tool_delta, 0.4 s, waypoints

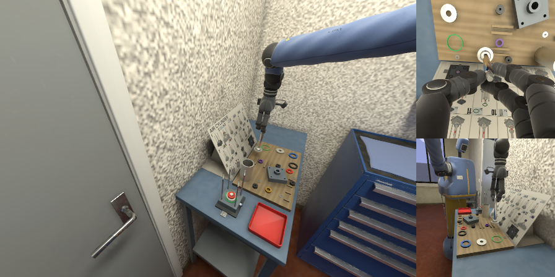R 290 401 702, 1 100 1, -54 2 -84, 0, tips 0 -11 175, 15 18 178, -15 3 175. Base. Camera 618, 0 56 83, 100 0 0

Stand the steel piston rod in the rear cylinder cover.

R498629424499500500500t500511495i500486495m500497499
